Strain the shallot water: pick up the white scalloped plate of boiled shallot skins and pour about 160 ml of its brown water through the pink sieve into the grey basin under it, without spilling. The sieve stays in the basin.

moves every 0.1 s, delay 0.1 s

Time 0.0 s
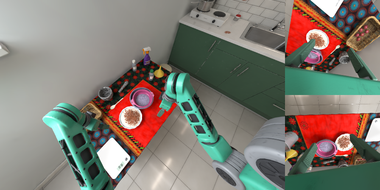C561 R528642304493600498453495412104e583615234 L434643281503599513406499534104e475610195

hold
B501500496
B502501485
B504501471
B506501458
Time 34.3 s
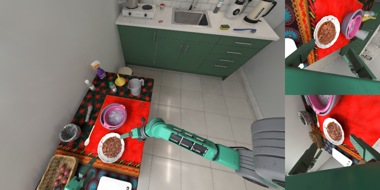C562 R476670265430571489570570512104e606611233 L428671226526571566525430566104e500607157

hold
hold
hold
hold
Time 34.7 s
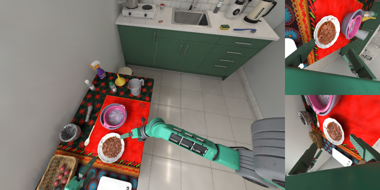C562 R476670265430571489570570512104e606611233 L428671226526571566525430566104e500607157

hold
hold
hold
hold
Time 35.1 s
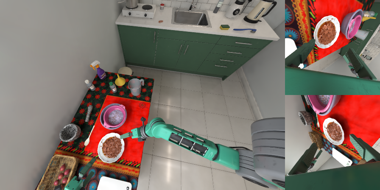C562 R476670265430571489570570512104e606611233 L428671226526571566525430566104e500607157

hold
hold
hold
hold
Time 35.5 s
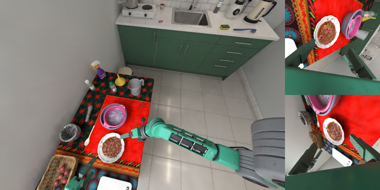C562 R476670265430571489570570512104e606611233 L428671226526571566525430566104e500607157

hold
hold
hold
hold
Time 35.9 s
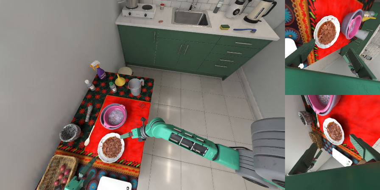C562 R476670265430571489570570512104e606611233 L428671226526571566525430566104e500607157

hold
hold
hold
hold
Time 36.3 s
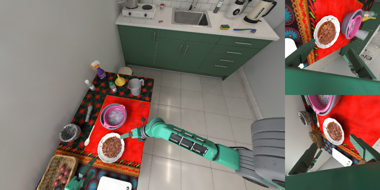C562 R476670265430571489570570512104e606611233 L428671226526571566525430566104e500607157

hold
hold
hold
hold
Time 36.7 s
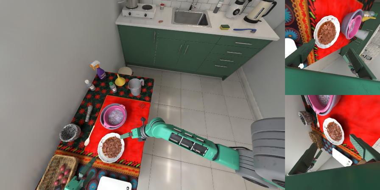C562 R476670265430571489570570512104e606611233 L428671226526571566525430566104e500607157

hold
hold
hold
hold
